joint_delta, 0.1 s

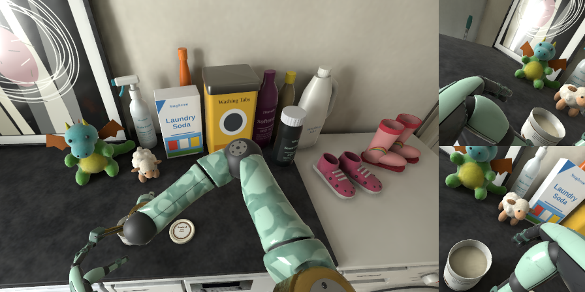R joints 101 36 64 114 49 86 -42, 458 -162 82, 24 12 -96, 67 -74 8, 81, tips 13 -11 103, 18 88 105, 3 90 105. L joints 92 5 36 99 -19 63 40, 462 -59 60, 32 -88 -34, -94 -34 0, 81, tips 13 10 103, 18 -89 104, 3 -90 105. Torso joints 726. Camera 114 -65 601, 49 -56 -67, -75 -67 0

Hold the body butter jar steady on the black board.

R527563464565461457424500t500499500i500501500m500500500 L500500500500501500500500t500500500m500500500
